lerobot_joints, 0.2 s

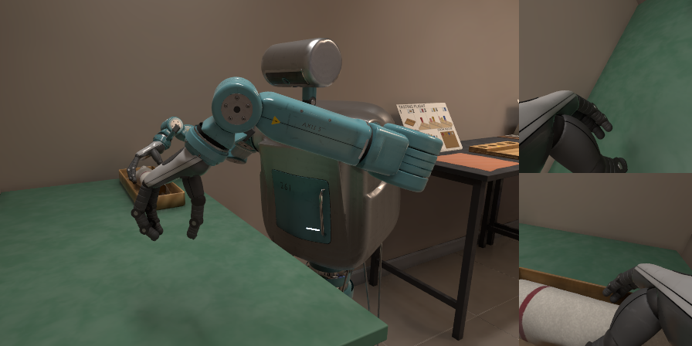R joints 139 134 -100 120 -83 71 -158, 343 -504 53, 23 51 -83, 91 -42 0, 78, tips 15 0 125, 21 94 126, 4 93 125. L joints 112 32 -77 70 99 -72 -14, 657 138 142, 0 0 -100, -61 79 0, 41, tips 15 -19 124, 21 -75 125, 4 -74 125. Torso joints 173. Base. Camera 949 609 365, -70 -68 -24, -70 72 0
{"right_j1.pos": 139.4, "right_j2.pos": 134.2, "right_j3.pos": -100.4, "right_j4.pos": 119.8, "right_j5.pos": -82.8, "right_j6.pos": 70.7, "right_j7.pos": -157.6, "right_grip.pos": 81, "right_thumb_x.pos": 15.4, "right_thumb_y.pos": 0.4, "right_thumb_z.pos": 124.8, "right_index_x.pos": 20.9, "right_index_y.pos": 93.5, "right_index_z.pos": 125.5, "right_middle_x.pos": 3.7, "right_middle_y.pos": 93.2, "right_middle_z.pos": 125.2, "left_j1.pos": 112.1, "left_j2.pos": 31.6, "left_j3.pos": -76.7, "left_j4.pos": 69.8, "left_j5.pos": 98.5, "left_j6.pos": -71.9, "left_j7.pos": -13.8, "left_grip.pos": 42, "left_thumb_x.pos": 15.3, "left_thumb_y.pos": -19.0, "left_thumb_z.pos": 124.3, "left_index_x.pos": 21.4, "left_index_y.pos": -74.8, "left_index_z.pos": 125.3, "left_middle_x.pos": 3.7, "left_middle_y.pos": -74.4, "left_middle_z.pos": 125.3, "t1.pos": 173.3, "forward.pos": 0.0, "left.pos": 0.0, "turn_left.pos": 0.0}

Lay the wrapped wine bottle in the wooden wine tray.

{"right_j1.pos": 139.5, "right_j2.pos": 132.2, "right_j3.pos": -96.3, "right_j4.pos": 119.6, "right_j5.pos": -81.2, "right_j6.pos": 73.8, "right_j7.pos": -155.3, "right_grip.pos": 81, "right_thumb_x.pos": 15.5, "right_thumb_y.pos": 0.1, "right_thumb_z.pos": 124.7, "right_index_x.pos": 20.9, "right_index_y.pos": 93.7, "right_index_z.pos": 125.5, "right_middle_x.pos": 4.5, "right_middle_y.pos": 93.0, "right_middle_z.pos": 126.0, "left_j1.pos": 112.3, "left_j2.pos": 31.6, "left_j3.pos": -76.6, "left_j4.pos": 69.8, "left_j5.pos": 98.6, "left_j6.pos": -72.0, "left_j7.pos": -13.7, "left_grip.pos": 42, "left_thumb_x.pos": 15.2, "left_thumb_y.pos": -19.3, "left_thumb_z.pos": 124.2, "left_index_x.pos": 21.0, "left_index_y.pos": -75.5, "left_index_z.pos": 124.8, "left_middle_x.pos": 3.6, "left_middle_y.pos": -74.1, "left_middle_z.pos": 124.9, "t1.pos": 172.1, "forward.pos": 0.0, "left.pos": 0.1, "turn_left.pos": 0.0}
